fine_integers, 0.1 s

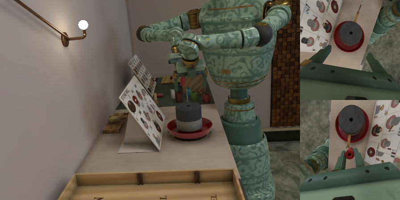R 371 -120 265, 14 23 -96, 84 -54 0, 25. L 528 42 270, -30 -29 -91, -70 71 1, 110. Base. Camera 1510 770 603, -67 -68 -30, -68 72 -10
37066,-12024,26502,-26194,-14357,-3537,2473,52821,4216,27048,10395,-25334,2171,11000,0,0,0

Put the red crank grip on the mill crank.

36342,-10277,26354,-25961,-14524,-3561,1678,52812,4191,27055,10397,-25334,2175,11000,12,8,1
